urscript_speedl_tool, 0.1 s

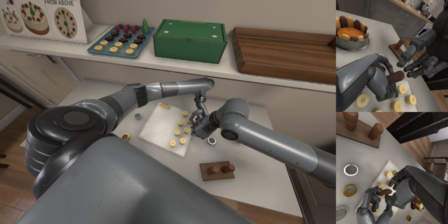R 155 502 254, -6 76 65, -59 50 -63, 27, tips 17 25 123, 25 69 124, 6 68 125, -13 40 66. L 148 554 280, -59 49 -64, -81 -40 44, 11, tips 17 -26 108, 25 -64 109, 6 -44 70, -13 -40 63. Base. Head 30 56. Camera 660, 0 83 56, 100 0 0

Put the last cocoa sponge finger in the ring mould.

speedl(in_tool([0.000, 0.000, 0.000, 0.00, 0.00, 0.00]), a=5) # right
rq_move(183) # right
set_thumb([0.000, 0.000, 0.000]) # right
set_index([0.000, 0.000, 0.000]) # right
set_middle([0.000, 0.000, 0.000]) # right
set_ring([0.000, 0.000, 0.000]) # right
speedl(in_tool([0.002, -0.010, -0.008, 0.00, 0.00, 0.00]), a=5) # left
rq_move(231) # left
set_thumb([0.000, 0.000, 0.000]) # left
set_index([0.000, 0.000, 0.000]) # left
set_middle([0.000, 0.000, 0.000]) # left
set_ring([0.000, 0.000, 0.000]) # left
set_base([0.000, 0.000, 0.00])
set_head([0.00, 0.00])
